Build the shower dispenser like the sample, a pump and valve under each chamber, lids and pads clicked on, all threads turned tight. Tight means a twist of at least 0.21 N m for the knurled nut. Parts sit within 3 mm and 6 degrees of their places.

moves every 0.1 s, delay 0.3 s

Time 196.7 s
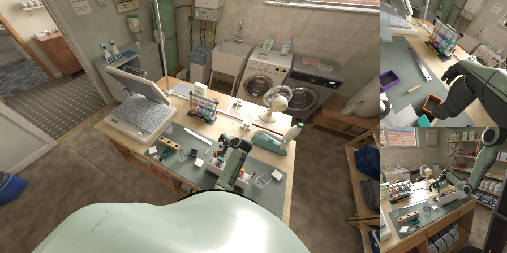C551 R557709369483598501505500600078t519508649i530605650m508605650r486549580e524664266

R500513500
hold
hold
R499500500
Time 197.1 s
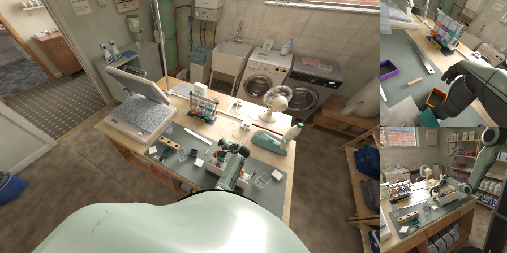C551 R557720369482598501505500600078t519508649i530605650m508605650r486549580e524664266

hold
hold
R500501500
R500506500
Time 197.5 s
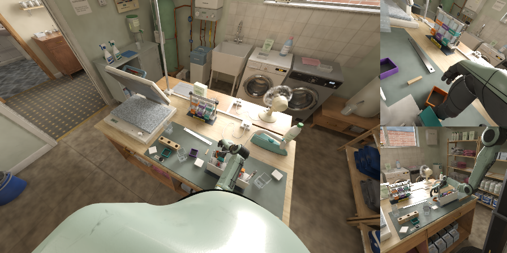C551 R557721369483599501506500600078t519508649i530605650m508605650r486549580e524664265

R499511500
R499513501
R500513501
R500510500
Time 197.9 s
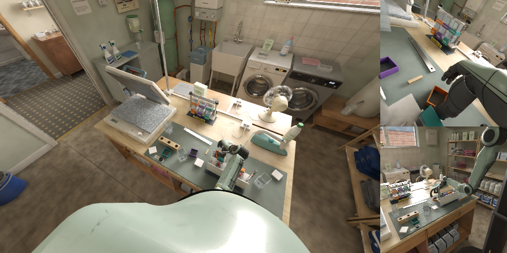C551 R557723369483598501506500600078t519508649i530605650m508605650r486549580e524664265

R500507500
R500504500
hold
hold
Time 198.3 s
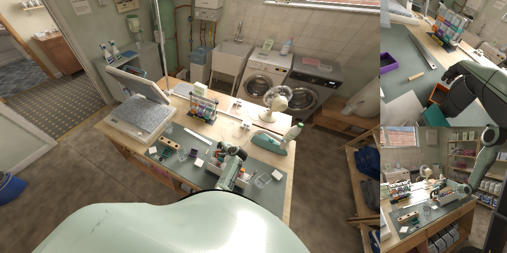C551 R557728369483598501506500600078t519508649i530605650m508605650r486549580e524664266

Rm500498500
Rt500504500i500496500m500495500
Rm500495500
Rt500504500i500496500m500495500
Rt500504500i500496500m500495500
Ri500496500m500495500
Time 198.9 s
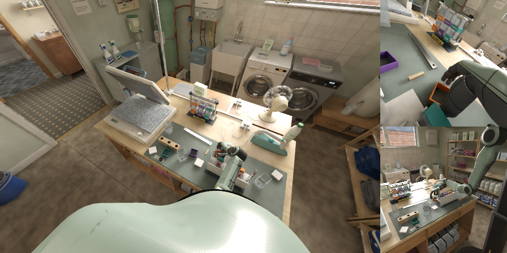C551 R557729369483599501506500600072t519510649i530602650m508601650r486549580e524664266

Rt500504500i500496500m500495500
Rt500504500i500495500m500495500
Rt500504500i500495500m500495500
Rt500504500i500495500m500495500
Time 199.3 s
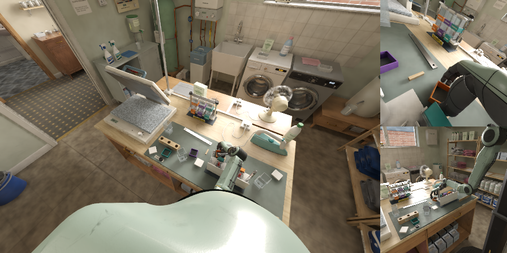C551 R557729369483599501506500600063t520514649i530598650m508595650r486549580e524664266

Rt500504500i500495500m500494500
Rt500499500i500494500m500500499
Ri500494500
Rt500505499i500499499m500497499r500500499
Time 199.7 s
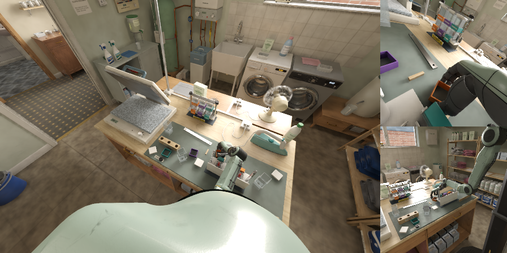C551 R557729369483599501506500600055t520517649i530591650m508590650r486549580e524664266

Rt501513499i500497499m500493499r500500497
Rt501519498i500495499m500491499r500500496
R500499500i499493499m500492498
R500497500i499492499m500491498r500500497
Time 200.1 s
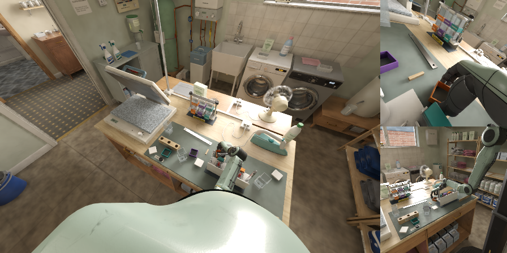C551 R557729369483599501506500600054t520517649i531590650m508589650r487549579e524664266

R500494500r500500497
R500491500r500500497
R500490500r500501497
R500494499r500501497
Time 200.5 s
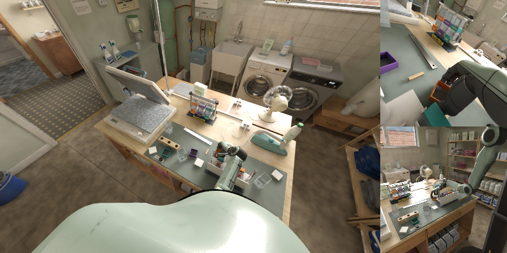C551 R557727369483599501506500600052t520518649i531589650m508589650r487549574e524664266

hold
Rr500501497
hold
R500498501
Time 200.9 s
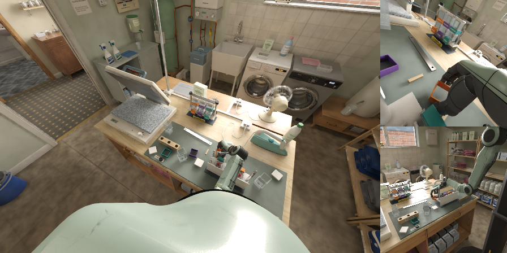C551 R557725369483599501506500600052t520518649i531589650m508589650r486550571e524664265

R500489500r500501498
R500478500
R497468499
R492461499500498500500
R482456498499496500500
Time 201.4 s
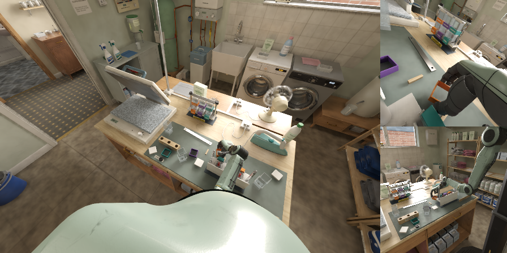C551 R557721369483599501506500600052t520518649i531589650m508589650r486551568e523664265

R471454496499494501500
R465453495500493501500
R463453495500492501500
R460456495499491501500
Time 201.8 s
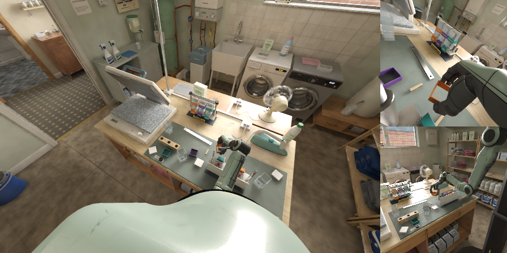C551 R551704368483599501502500600052t520518649i531589650m508589650r486551567e522664265

R456464494499490501500
R449484493499489501500
R443503493499488501500
R440512492500488501500
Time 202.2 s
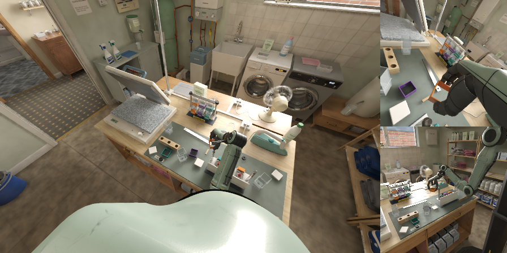C551 R535684366483599499490499599052t520518649i531589650m508589650r486551567e519665266

R440513492500488501500
R445512492500488501500
R450511493500489501500
R459511494500492501500
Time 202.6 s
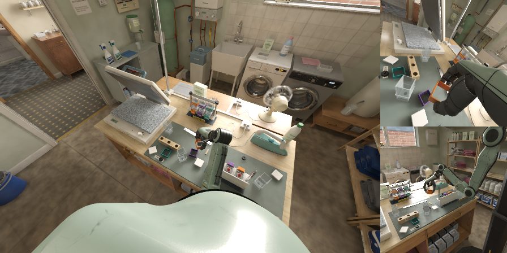C551 R510685362484599495473500596052t520518649i531589650m508589650r486551567e513666261

R468512495500494501500
R480513497500496501500
R490513499500497500500
R496508500
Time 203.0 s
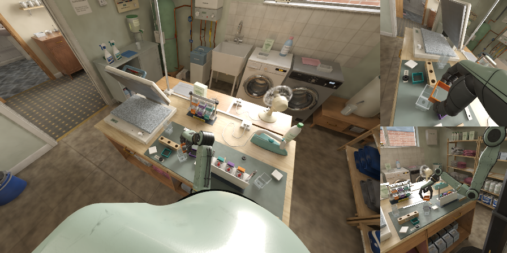C551 R492689359485599493461500592052t520518649i531589650m508589650r486551567e509667259

hold
hold
hold
hold
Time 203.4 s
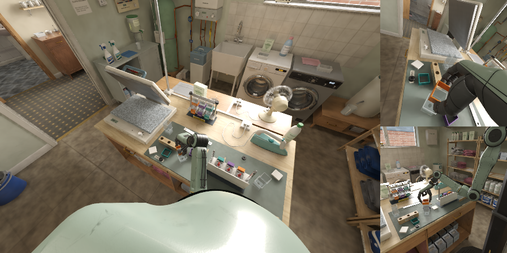C551 R485694358485599492456501590052t520518649i531589650m508589650r486551567e508667257

R499500496506499499500
R499501492511498498500
R499503493
R500505498503499500500
R500505502
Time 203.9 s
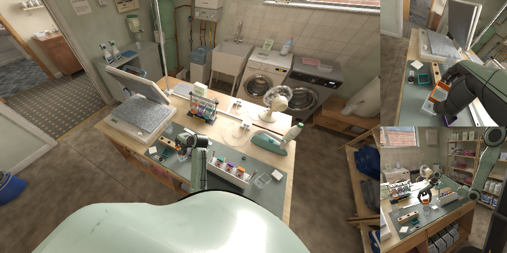C551 R485694357486599498455496589052t520518649i531589650m508589650r486551567e508668251

R501503504499500500500
R501502504497500501500
R501502502495500502500
R501503501494500502500
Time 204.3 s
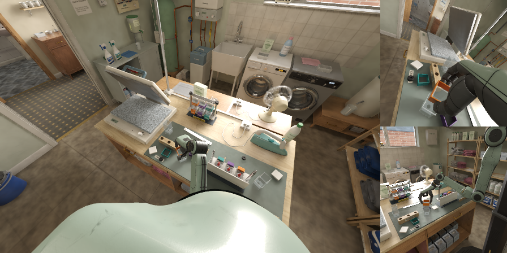C551 R485696357486599502454492588052t520518649i531589650m508589650r486551567e508668250

R501504502495500502500t502517498m500490497
R500507501496500501500
R500510501496500501500
R500516500
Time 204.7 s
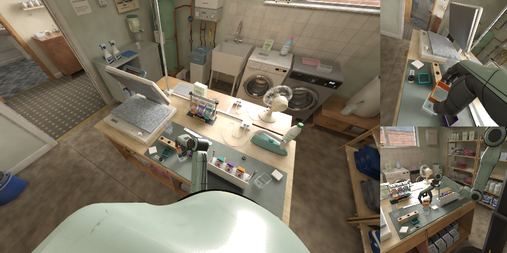C551 R486697358484599495454497589052t520518649i531589650m508589650r486551567e509667255

R500521500
R500523499
R500522499
R500518500
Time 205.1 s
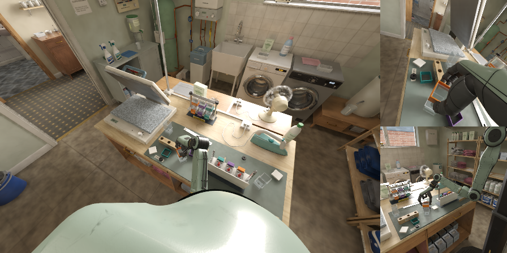C551 R486703358483598491454500589052t521518649i531589650m508588650r486551567e509667255

R500513500
R500508500
R500505499
Rt500517497
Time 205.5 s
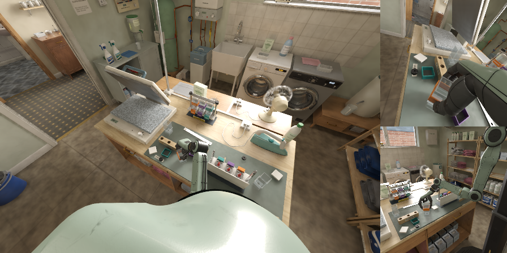C551 R486711358483598491454500589052t521518649i531589650m508588650r486551567e509668254

R500500500
hold
hold
R500499499t500509500i500497500m500495499
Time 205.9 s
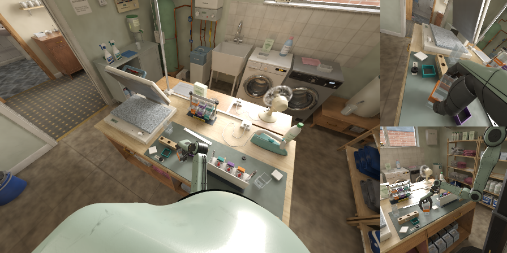C551 R486713358483598491454500589052t520518649i531589650m508588650r486551567e508668253

R500499498t500500501i500501500m500499500
Rt500499500m500501500
Ri500501500
Rt500500499i500501500m500501500
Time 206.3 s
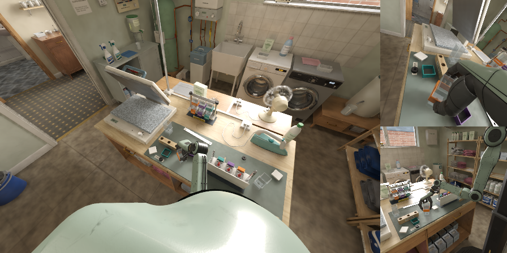C551 R486713358483598491454500589054t520516649i531590650m508589650r486551567e508668253

R500498500t500499500i500501500m500501500
R501490500500501500500t500495500i500505500m500505500r500500501
R502480500500502500500t500493500i500509500m500512500r500498506
R504471498500504499500t500492500i500511500m500512500r500497508
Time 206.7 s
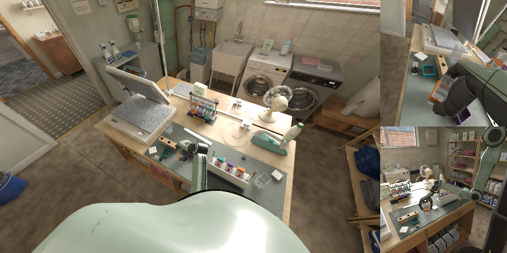C551 R486713357483598491454500589057t520515649i531591650m508591650r486551567e508668253

R507465498500506499500t500493500i500511500m500511500r500497508
R513464496501512498500r500499506
R520468495501518496500t499499500r500500504
R526489493501524495500
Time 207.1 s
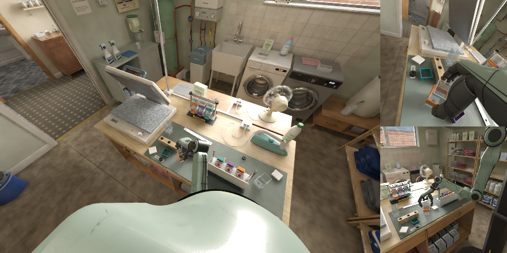C551 R487701357483598492460500592078t520507649i531603650m508604650r487548575e509668253

R531513492501528494500
R532532491500529494500r500500501
R531541492500529494500
R529542493500527494500
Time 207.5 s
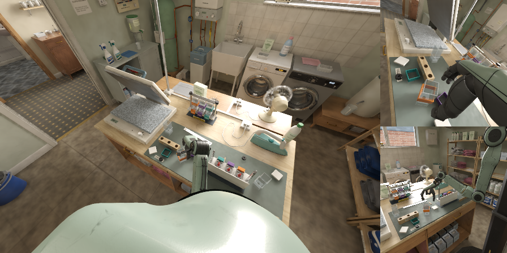C551 R497695355487599498488500599083t519505649i531607650m508607650r486548579e508668248

R526538494499524494500
R520533495499519495500
R515528497499514496500
R510522498499509497500
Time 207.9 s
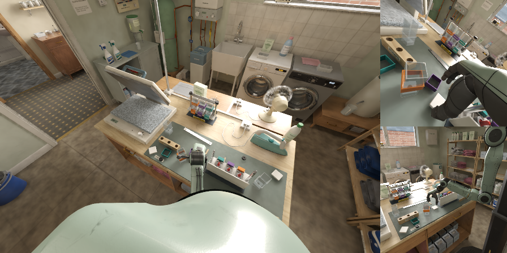C551 R512713352496600501534500594082t519505649i531607650m508607650r486548580e508668236

R505515499500504498500
R501508499
R500503499500501500500
hold
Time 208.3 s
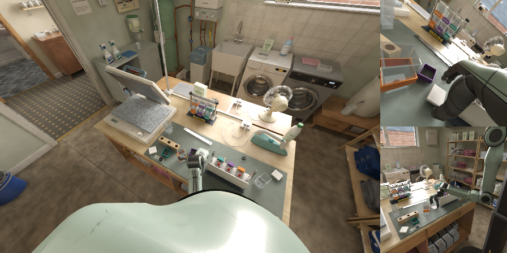C551 R517722351500600501547499588082t519505649i531607650m508607650r486548580e508668235

hold
hold
R500505501t500503500i500498500m500496500
R500510501499499500500t500505500i500496500m500495500
R500512501m500495500
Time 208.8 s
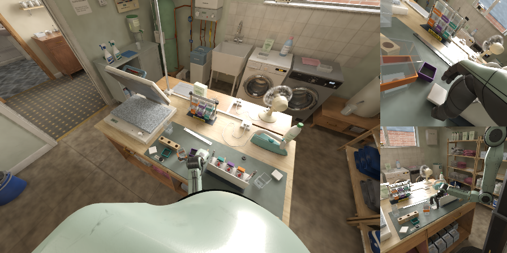C551 R517723350500600501548499588082t519505649i531607650m508607650r486548580e508668235

R500512501t500504500i500496500m500495500
R500509500t500504500i500496500m500495500
R500506500t500504500i500496500m500495500
Rt500504500i500496500m500495500
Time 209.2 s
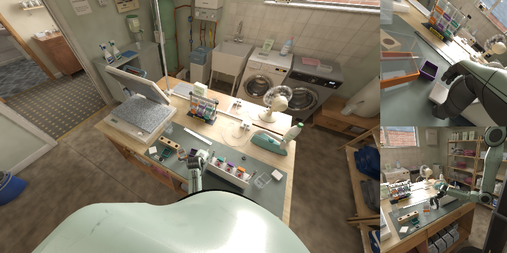C551 R517727351500600500547500588074t519510649i531603650m508602650r486548580e508668236

Rt500504500i500496500m500495500
R500500500t500504500i500495500m500495500
Rt500504500i500495500m500495500
Rt500504500i500495500m500495500
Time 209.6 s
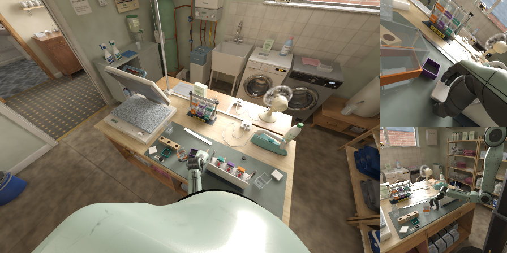C551 R517730351500600500547500588063t519515649i531598650m508595650r486548580e508668236

Rt500504500i500494500m500495500
Rt500499500i500494500m500500499
Rt500501500i500499500m500499500
R500497500t501519497i499492498m499491497r500500498
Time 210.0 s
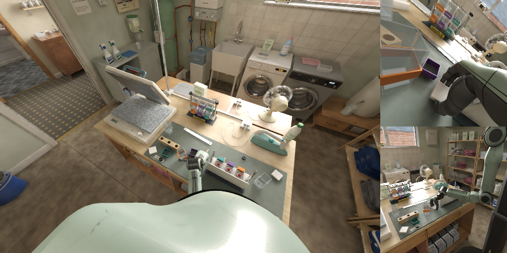C551 R517730351500600500547500588055t519518649i531593650m508591650r486548580e508668236

R500494500t503538491i498484496m499482495r500500496
R500491499t505549484i498477494m499476491
R500490499r500500496
R500493500t504548484i498475493m499475491r500500497
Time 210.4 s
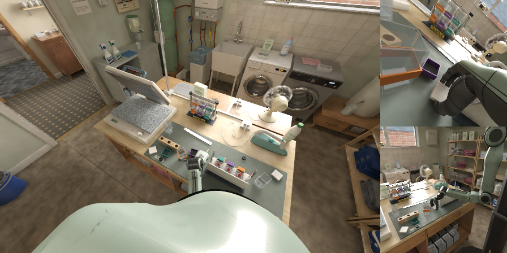C551 R517729351500600500547500588051t519519649i531589650m508589650r486548578e508668236

Rr500500497
Rr500501497
hold
R500498500t505548484i498476494r500501497
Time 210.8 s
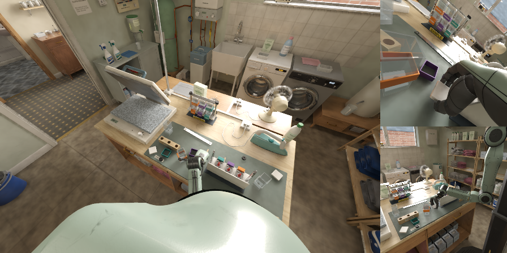C551 R517726351500600500547500588049t520521649i531589650m508589650r487548574e508668236

R500490500500501500500
R499480501r500501497
R495471502500503500500
R490465502500506500500
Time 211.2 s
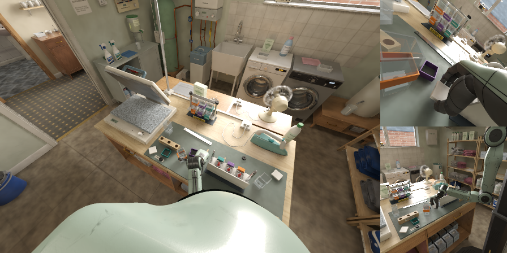C551 R517725351500600500547500588049t519520649i531589650m508588650r486549570e508668236

R485458503500508500500r500502499
R481453504499511500500
R475453506499514500500
R470458508499518500500
